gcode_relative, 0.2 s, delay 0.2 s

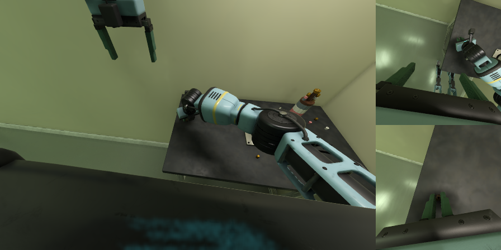R 589 81 17, 29 17 -94, 50 -87 0, 13. L 484 217 395, 0 0 -100, 0 -100 0, 110. Base. Camera 126 10 555, 61 8 -79, 13 -99 0

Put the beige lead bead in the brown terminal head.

T1 G91 G1 X0.0 Y0.0 Z7.0 A0.0 B0.0 C0.0 S0.1
